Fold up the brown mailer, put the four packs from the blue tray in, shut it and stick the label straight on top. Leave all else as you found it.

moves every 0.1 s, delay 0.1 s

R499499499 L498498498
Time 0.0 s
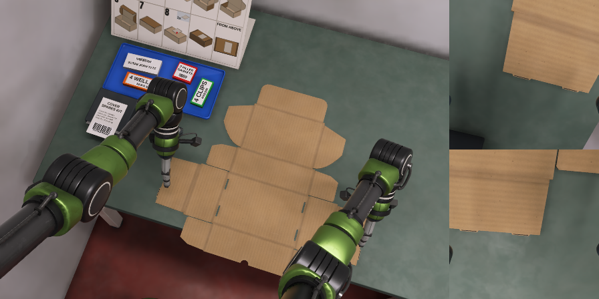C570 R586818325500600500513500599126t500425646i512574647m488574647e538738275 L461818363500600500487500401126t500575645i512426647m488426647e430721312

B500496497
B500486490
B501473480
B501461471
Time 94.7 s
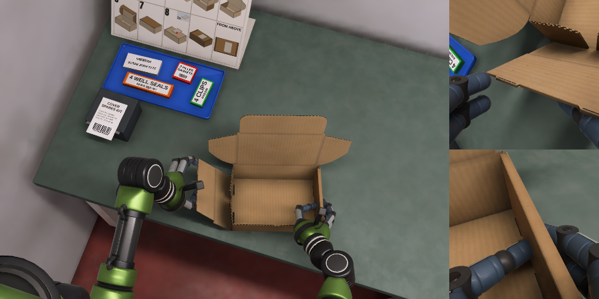C570 R557829332523560577596499472002t500500639i512518647m488521647e541757209 L476807345545574550532539414059t500539645i512463647m488462647e438758247

R489502485500506501500 L492513513471470457500t500499500
R489502485500506501500 L494511512469469459500t500498500i500502500m500502499
R490502486501506501500t500508496i500486495m500485495 L495509510469470459500t500497500i500502500m500503500
R492502487501505500500t500506498i500488496m500488496 L496508508469471459500t500493499i500505499m500505499
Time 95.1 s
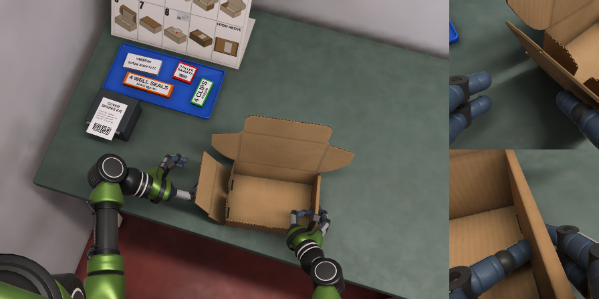C570 R554830328528560575594500465002t500500639i512518647m488520647e541757204 L474811349563563546567486427056t500537645i512464647m488464647e438758254

R494502490500503500500t500506497 L495508506470472458500t500489498i500509499m500509499
Rt500507497 L495507504470474456500t500500501i500501500m500501500
L494507503471475455500t500504501
L494507503472476455500m500496501
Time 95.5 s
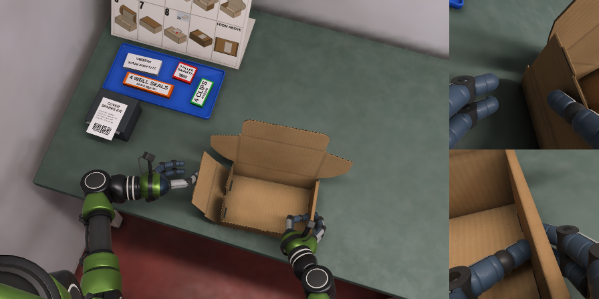C570 R552831325530560574592500462003t500499640i512518647m488521648e541756202 L473813351575545548564433462045t500531645i512469646m488469646e436758259

L495505502479482466500
L497503501488489480500m500499500
hold
hold
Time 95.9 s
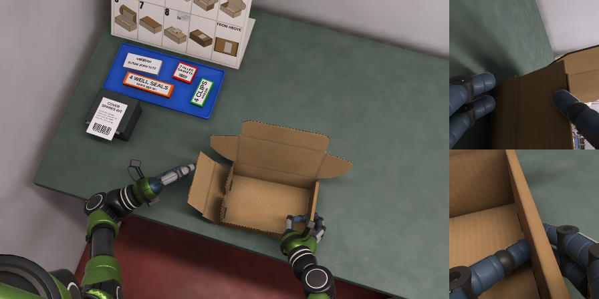C570 R552831325530560574592500462003t500499640i512518647m488521648e541756201 L471815353579528555539408490051t500535646i512466646m488467647e436757262

L500499499
hold
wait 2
R501499499t500508496i500489497m500488496 L501499498
hold
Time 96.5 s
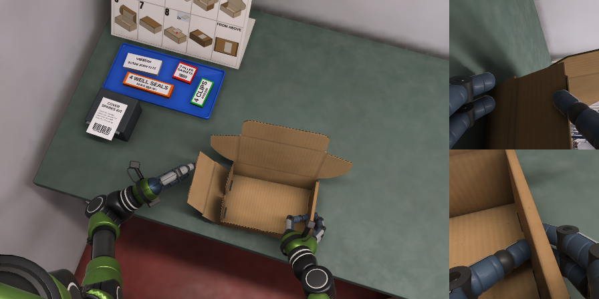C570 R552831325530560574592500462003t500499640i512518647m488521648e541756202 L471815353579528555538408491051t500535646i512466646m488467647e436757261

R501499498
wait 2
L500499499
hold
Ri500490497m500489497 L503502495
L509512486499499500500
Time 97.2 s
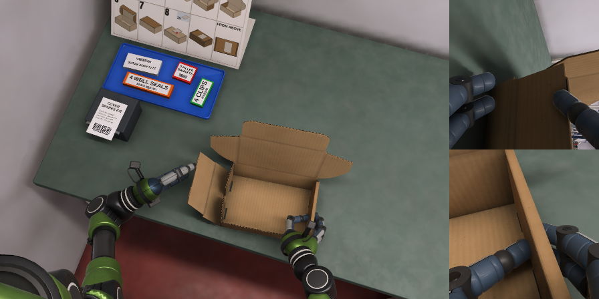C570 R552830325530560574592500462003t500499640i512518648m488521648e541756201 L472815352579528555539408491051t500535646i512466646m488467647e436757261

L518517480499498499500t500502500i500498500m500498500
Rt500507496m500489496 L527510480500498500500
Ri500491497 L535499484t500506500i500494500m500494500
L539494488t500506500
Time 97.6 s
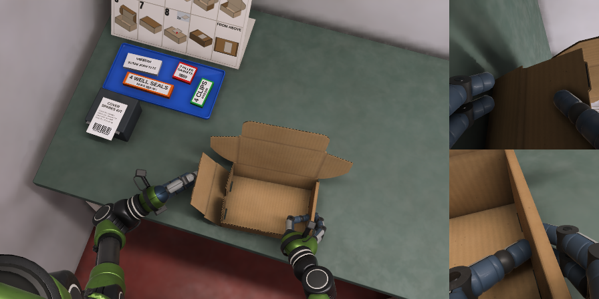C570 R552830325530560574592500462003t500499640i512518648m488521648e541756201 L478819347578528556538408492054t500536646i512465646m488465647e437758256

L540495489501500503500t500507500i500494500m500494500
Rt500509495i500489496m500488496 L537498491501500507500t500507500i500496500m500495500
Rt500511494i500487496m500486495 L533500492503500512500t500508500i500495500m500495500
L528503492504500518500
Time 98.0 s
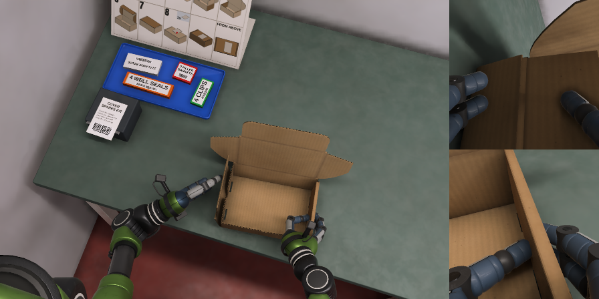C570 R552831325530560574592500462003t500499640i512518648m488521648e541756201 L491818344576531557543410492068t500544646i512459646m488459647e438758250

Rt500507496i500491497m500489496 L524505493505501522500t500503499i500499500m500499500
L521507494505501525500
Rm500490496 L518508495506500525500t500501500
Rt500508495i500490496m500489496 L515508496506500523500t500494500i500505500m500505500
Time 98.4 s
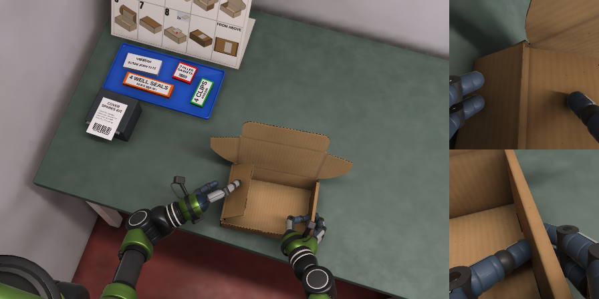C570 R552831325531560574592500462003t500499640i512518648m488521648e541756201 L499820343567546558564424487074t500548645i512457646m488457647e436758243

L511507496505500520500t500486499i500510499m500510499
Rm500488496 L508506497504500517500t500476497i500517498m500518498
Rt500509495i500489497 L505505498503500514500t500498500i500499500m500499500
Lt500505502
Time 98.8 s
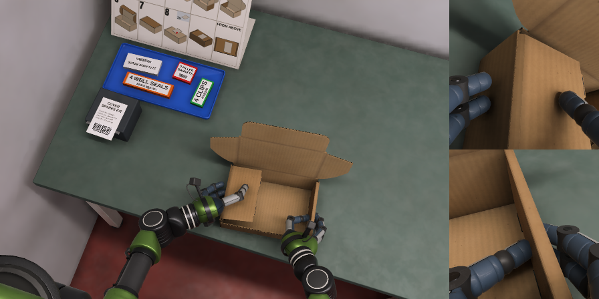C570 R552831325530560574592500462003t500499639i512519647m488521648e541756201 L502823342554558561580443484049t500533644i512469645m488465646e434757240

Rt500511494i500487496m500486495 Lt500510502m500493501
Rt500509495i500489496m500488496 Lt500507501m500496500
Lm500499500
Lt500503500
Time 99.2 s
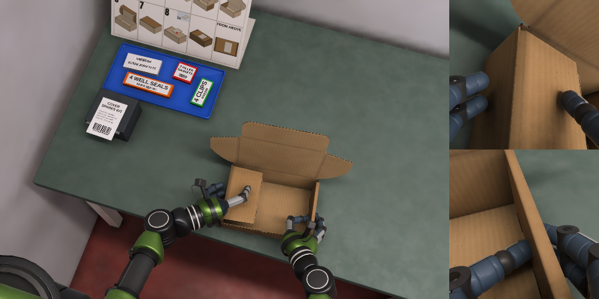C570 R552831325530560574592500462003t500499639i512518648m488521648e541756201 L503823342552559562582446483066t500543646i512461646m488459647e434757240

Lt500501500m500501500
L500500499500500501500t500502500i500502500m500503500
L501502497501500506500t500495500i500504500m500504500
L502505495502499512500t500494499m500504500
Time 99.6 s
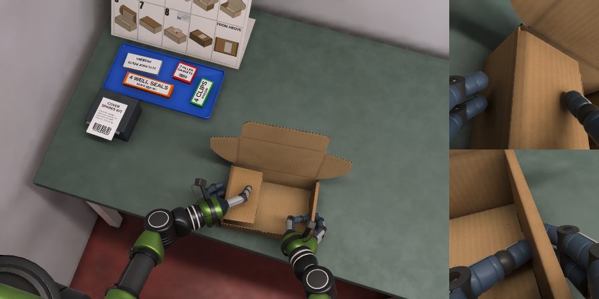C570 R552831325530560574592500462003t500499639i512518647m488521648e541756201 L503824342551560562583447483066t500544646i512462646m488461647e434757240

L502508495505498519500t500493499i500504500m500503500
L501510495508498523500t500494500i500505500m500504500
Rt500511493i500488496m500486495 L499511496510498523500t500494500i500505500m500505500
Rt500513491i500486495m500484494 L497510497511498522500t500495500i500505500m500505500
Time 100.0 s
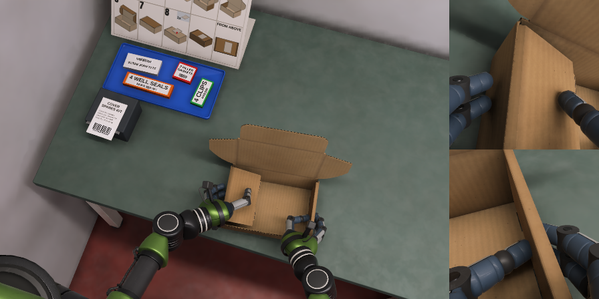C570 R552831325530560574592500462003t500499639i512518647m488521648e541756201 L503826341537565566592465482055t500538645i512466646m488465647e431757238

Rt500515490i500484494m500482493 L495509498510499519500t500495499i500505499m500505499
L494507498510499517500t500494499i500505499m500505499
L494506498508500515500i500504500m500504500
L495504499507500514500t500495500i500503500m500503500
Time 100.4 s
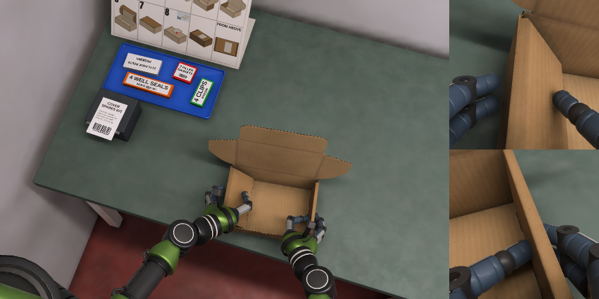C570 R552831325531560574592500462002t500500639i512518647m488521648e541756201 L501829341522564574598488481045t500533645i512472646m488470646e429757239

L497502499505500510500t500495500i500504500m500504500
L498501499t500494499i500505499m500505499
Lt500493499i500505499m500506499
Lt500492498i500505499m500506499
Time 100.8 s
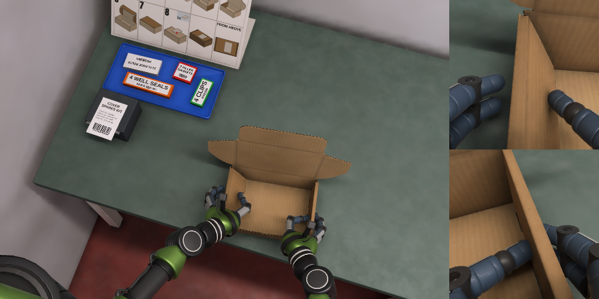C570 R552831325531560574592500462002t500500639i512518647m488521648e541756201 L500830340515562577598500481036t500528644i512476645m488475646e429757239

Lt500492499i500505500m500505500
Lt500492498i500506499m500505499
Lt500491498i500506499m500505499
Lt500491498i500506499m500506499
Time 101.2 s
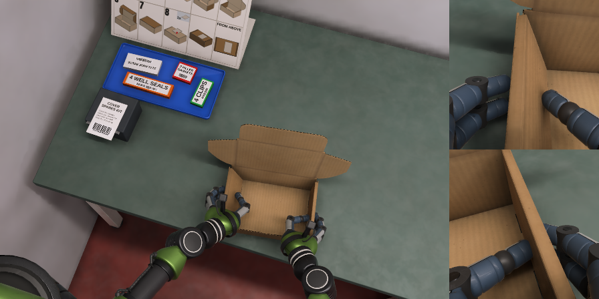C570 R552831325530560574592500462002t500500639i512518647m488521648e541756201 L500830340515562577598500481024t500523644i512482645m488481645e429757239

Lt500491498i500507499m500506499
Lt500491498i500508498m500506499
Lt500491498i500509498m500507499
Lt500492498i500510497m500508498
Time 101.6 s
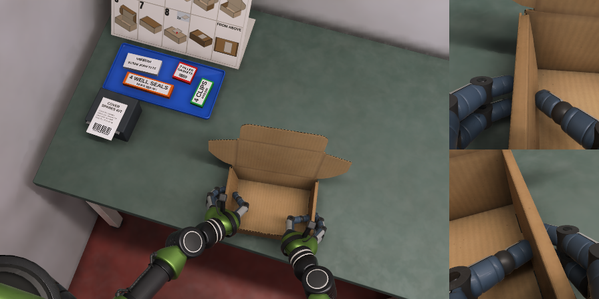C570 R552831325531560574592500462002t500500639i512518647m488521648e541756201 L500830340515562577598500481013t500516643i512485645m488485644e429757239

Lt500492497i500511496m500509497
Lt500492497i500512496m500510496
Lt500492497i500512496m500511496
Lt500491497i500513496
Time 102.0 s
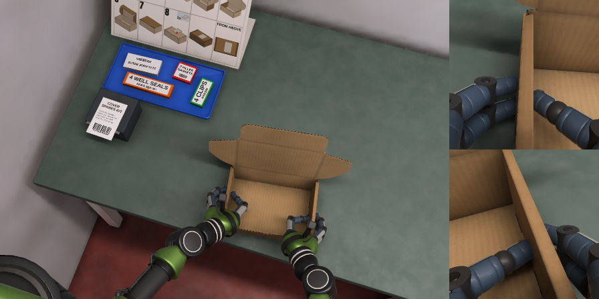C570 R552831325531560574592500462002t500500638i512518647m488521648e541756201 L500830341515562577598500481006t500511642i512488644m488488644e429757239

Lt500491497i500513495m500511496
Lt500490496i500514494m500512495
Rt500509495i500490498m500489497 Lt500489495i500515494m500513495
R498498500t500502499i500498499m500498499 Lt500488495i500516494m500514495
R498497500t500499500i500501500m500501500 Lt500487494i500516493m500514494
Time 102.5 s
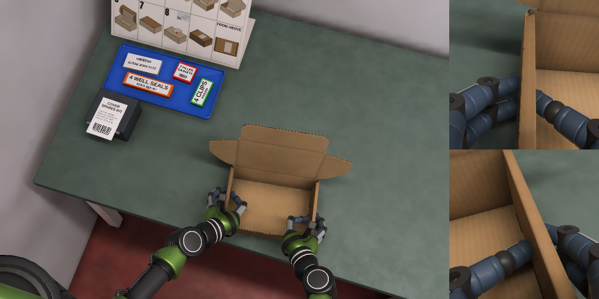C570 R552830325530560574592500462004t500500639i512520648m488523648e541756201 L500830341515562577598500481004t500511642i512490645m488490645e429757239

R499495500t500497500i500502499m500502499 Lt500486494i500517493m500515494
R499488501t500499500i500499500m500499500 Lt500485493i500517492m500515493
R500473503t500498500i500500499m500500499 Lt500484493i500518492m500516493
R499459506t500488503i500505500m500505500 Lm500515493
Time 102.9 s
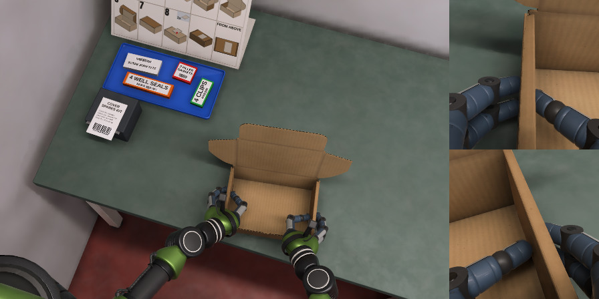C570 R552825326530560574593500462010t500497639i512522648m488526648e541756200 L500830341515562577598500481004t500511643i512490645m488491644e429757239

R498449508t500479505i500511499m500509499 Lt500485493i500517492m500514494
R492451510501495495500t500479505i500509499m500508498 Lt500486494m500512494
R481464514504483483500t500485504i500503499m500503499 Lt500490496i500512495m500510495
R470478518507470470500t500492502i500498500m500498500 Lt500494498i500509496m500507497
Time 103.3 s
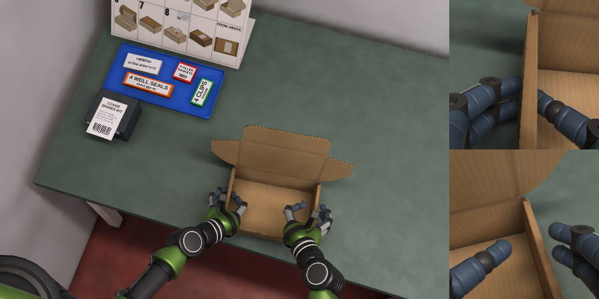C570 R550812329529558576594495467038t500476644i512530647m488533646e541756198 L500830340515562577598500481004t500512643i512491645m488491645e429757239

R463487521510461462500t500496501m500495500 Li500508496
R461490521511457459500t500504501i500495500m500494500 Lt500494498
R460491522513456460500t500504500i500495500m500490500 Li500508497m500506497
R460492522513455461500t500510500i500489500m500490500
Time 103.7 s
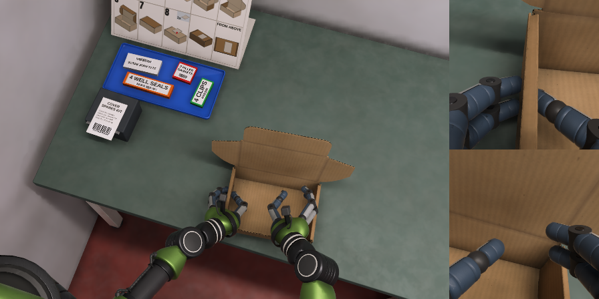C570 R538808336512538592589454507033t500476646i512526647m488527647e543757203 L500830340515562577598500481005t500513643i512491645m488490645e429757239

R460493523514454462500t500505500i500488500m500488500 Lm500507497
R460493523515453463500t500510500i500487500m500488500
R459493522515452466500t500506499i500496499m500496499
R457494518515450468500t500502500i500498500m500498500
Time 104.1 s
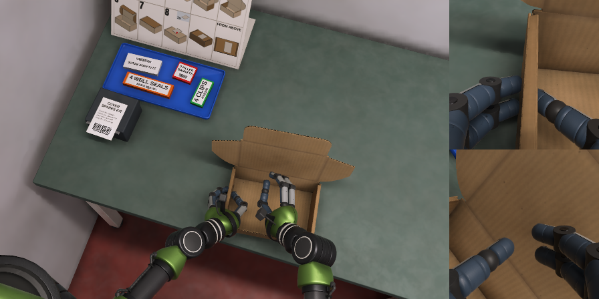C570 R523805344474524594550420534011t500485645i512513647m488514647e543758214 L500830340515562577598500481005t500513644i512491645m488490645e429757239

R453495513515449469500t500505500i500495500m500495500 Lt500494498
R450498508515448471500i500495500m500496500
R448501505514447472500i500494500m500495500
R448504504512446474500t500505500i500494500m500495500
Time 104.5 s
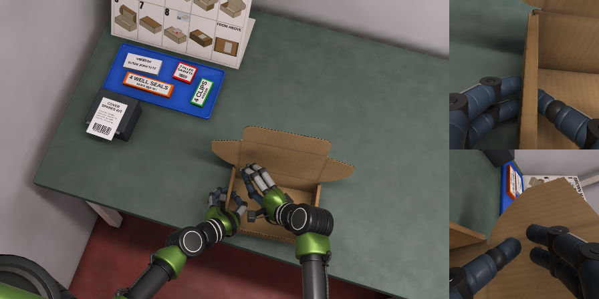C570 R506804347433525570499405532003t500490645i512509647m488511647e543757229 L500830340515562577598500481005t500513644i512491645m488490645e429757239

R451508506509445476500t500505500i500495500m500495500
R459511506506450480500m500495500
R474514504503466487500t500507496i500493497m500494497
R487515501t500517491i500485493m500486494
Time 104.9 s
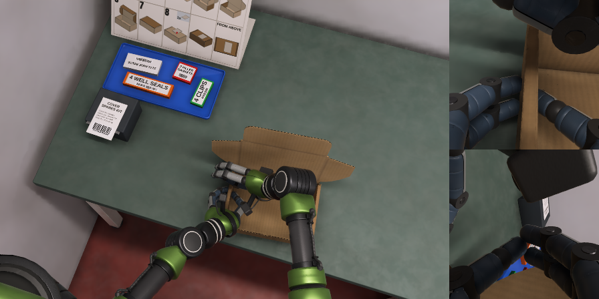C570 R492808349412539529463408513000t500495645i512504647m488505646e541752250 L500830341515562577598500481005t500513644i512491645m488491645e429757239

R496515498t500525484i500479488m500480489
R500514498i500480489
R501514498i500481489
R502514499
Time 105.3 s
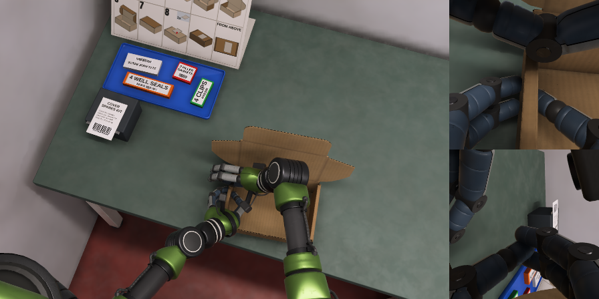C570 R491813348412540524461408510000t500500642i512501645m488502645e540751253 L500830340515562577598500481005t500513644i512491645m488490645e428757239

R502514499
R502515499t500515490i500484491m500485492 Lt500497499i500505498m500504498
R501516499t500511493i500487493m500488494 Lt500499500i500501500m500501500
R500517499t500508495i500490495m500490495 Lt500501500i500499500m500499500
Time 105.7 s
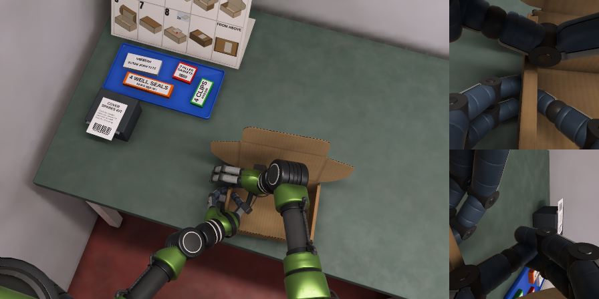C570 R492816348413542525459409511000t500504641i512501645m488502645e540751255 L500830340515562577598500481006t500513644i512490646m488490645e429757239

R500517498t500504497i500492496m500492496
R500517498500499503500t500499500i500495498m500494498
Rt500496501i500496499m500495499
Rt500493502i500497499m500496499
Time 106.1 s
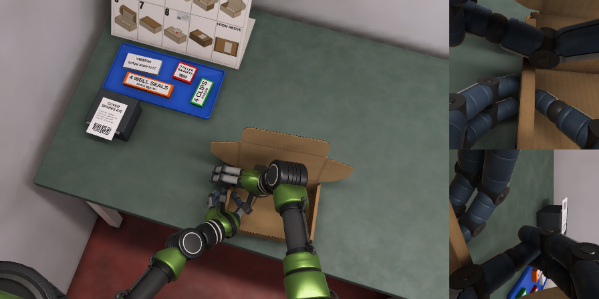C570 R492816348414544525458410511000t500506642i512504646m488505646e540750255 L500830340515561578598500481009t500514644i512488646m488488646e429757239

Rt500489504i500499500m500499500
Ri500499500m500498500 Lm500501499
hold
Li500502499
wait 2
Li500502499
Lm500501500
L500502504
L500503505m500502500
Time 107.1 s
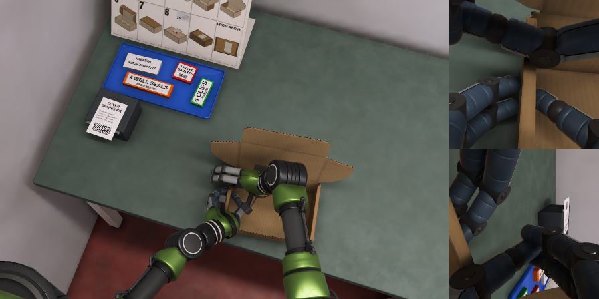C570 R492817348414545525457411512000t500505642i512506647m488507647e540750255 L500830340515561577598500481008t500514644i512489646m488489645e429757239

hold
L501502505
L501502504
Lt500499499
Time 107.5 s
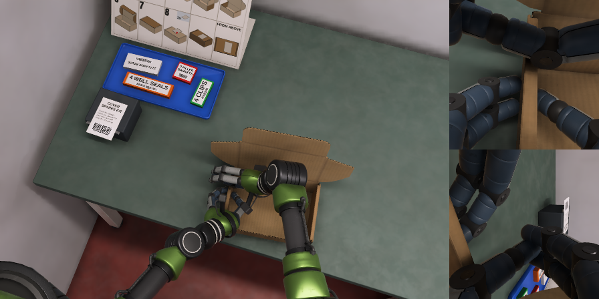C570 R492817348414545525457410511000t500505642i512506647m488507647e540750255 L500830340515561577598500481008t500515644i512490645m488490645e429757239

hold
Lm500500499
hold
hold
hold
Li500501500
Lm500501500
hold
hold
Lm500501500
Lt500499500
hold
Li500501500
hold
Lm500501500
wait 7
Lt500500501
Li500501499
hold
hold
Lt500499499
hold
Li500501500
hold
Lm500500501
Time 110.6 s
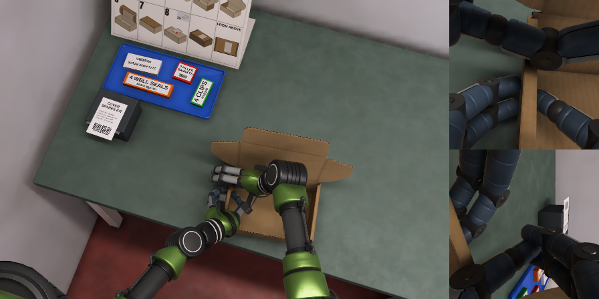C570 R492817348414544525457410511000t500505642i512506647m488507647e540750255 L500830340515561577598500481008t500514644i512489645m488489646e429757240

R499512498500499505500
R499505498500500505500
R500498499500501505500 Lm500500499
R500490498
R500483498 Lt500507500i500491501m500492500
R500476498 Lt500510501i500488501m500491501
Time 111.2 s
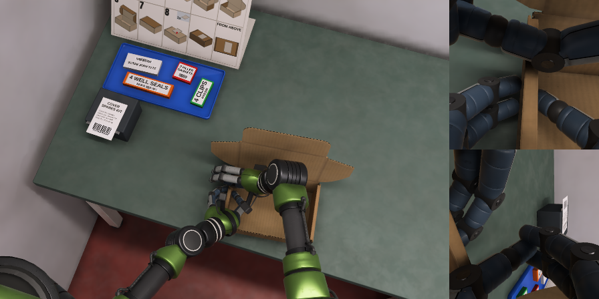C570 R492815348413543525459410513000t500501643i512503646m488504647e540752253 L500831341515562577598500481009t500515644i512489645m488489645e429757239

R508474494t500497501i500499499m500499499 L500497498t500510501i500488501m500491501
R523478487t500498501i500499499m500498499 L499494498i500492500m500492501
R539483482t500500499i500497498m500496498 L500484498t500505500i500494500m500492500
R548487478t500503498i500495497m500494497 L500470499t500503500i500496500m500494500
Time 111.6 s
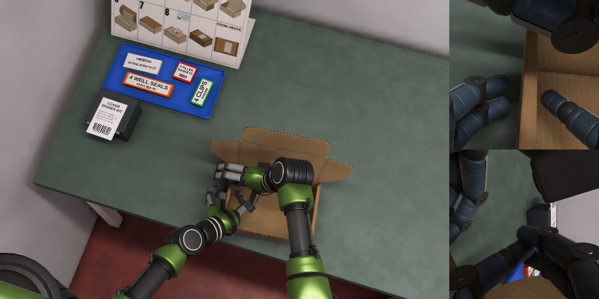C570 R496807346413541526461409512000t500500643i512502646m488503646e542753248 L500830341515562577598500481031t500525645i512477646m488478646e429757239

R551490478497507504500t500502499i500496498m500495498 L501457500t500503500i500496500m500495500
R550494480490522510500t500497501i500501500m500500499 L500451499
R548499482482536516500t500489503i500508501m500507501 L491452505502500503500t500506500i500494500m500494500
R547501483478545519500t500486503i500511501m500510501 L472458516506500509500
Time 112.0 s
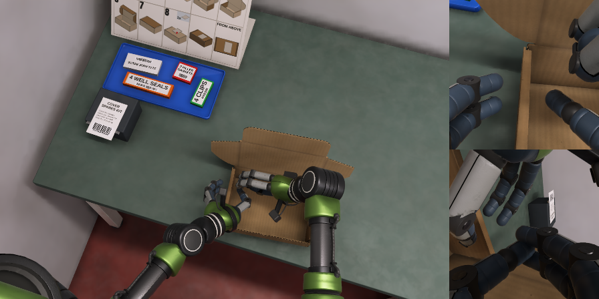C570 R513804340414538535468408522000t500500642i512502646m488503646e546756238 L500816341515562577598500481039t500528645i512472646m488472646e426756234

R546501484476548521500t500487503i500510501 L454465528509501516500t500508500i500493500m500493500
R546501485475549521500t500488502i500510501m500509501 L443469535511503520500t500507500i500493500m500493500
R547500486475549522500t500493501i500506501m500506500 L441470539512505523500t500507500i500493500m500493500
R548500486475549522500t500494500i500506500m500506500 L443468542513507525500t500507500i500492500m500492500
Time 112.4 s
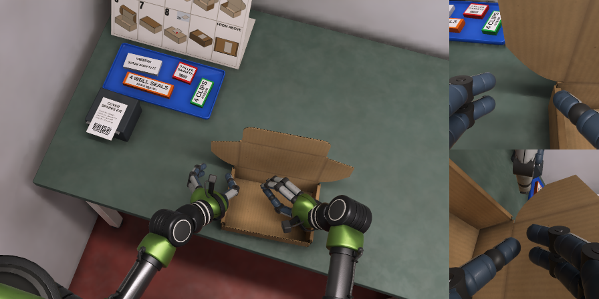C570 R529804336435535567511416554010t500486645i512513646m488513647e545758224 L486804350507556582596518479055t500537645i512465646m488465646e429755231

R548500485476549523500t500494500i500506500m500507500 L450466547515509529500t500506500i500493500m500493500
R548500485476548524500i500505500m500505500 L459465552519511535500t500509500i500490500m500491500
R548500485476548524500t500495500i500506500m500506500 L471469548518510534500i500493500m500493500
R549499486476548525500 L484479532513506525500
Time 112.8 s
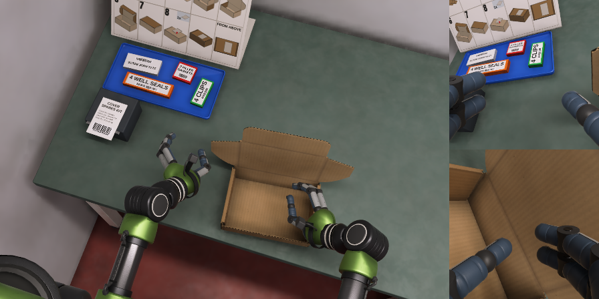C570 R548804332472546584566446552024t500479645i512520647m488520647e542758215 L469792368500539592579557476076t500547645i512454646m488454646e434757237

R550499486476548525500t500495500i500505500m500505500
R550498486476548526500 L498496504
R550498485476548526500t500495500i500505500m500505500 L500498500501500501500
R551498485477548527500
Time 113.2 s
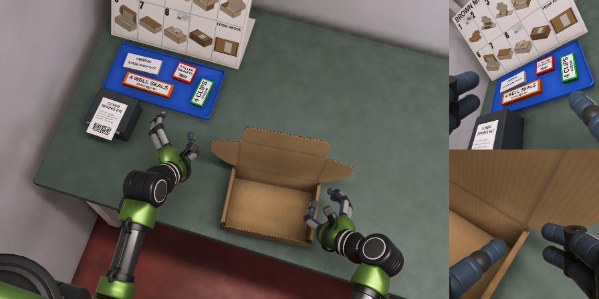C570 R563805329498563578594476522033t500474645i512525647m488525647e540758213 L467789372497534594571567478079t500549645i512453646m488453646e435757240

R544498488481541523500
R528499491488527515500
R513499495494513507500
hold
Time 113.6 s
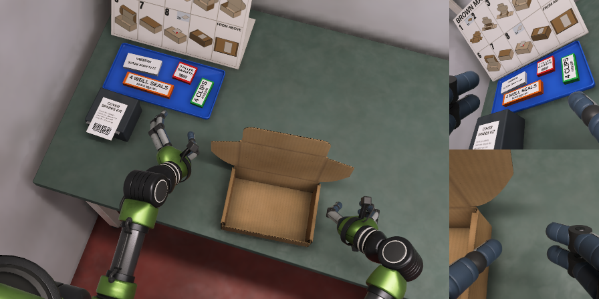C570 R577805325511578561599500483039t500471645i512528647m488528647e541758215 L467789372497534594571567478079t500549645i512453646m488453646e435757240

R500499499
hold
hold
hold
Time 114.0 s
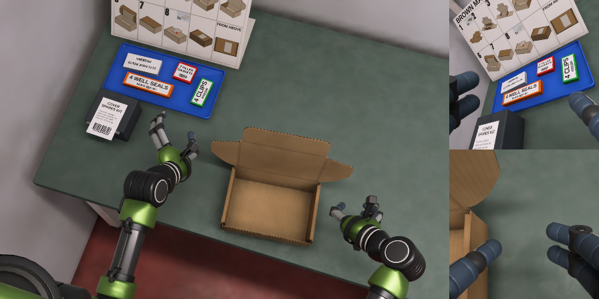C570 R577804325511579560598501481039t500471645i512528647m488528647e541758215 L467789372497534594571567478079t500549645i512453646m488453646e435757240

hold
L499499497
L499498497
hold
hold
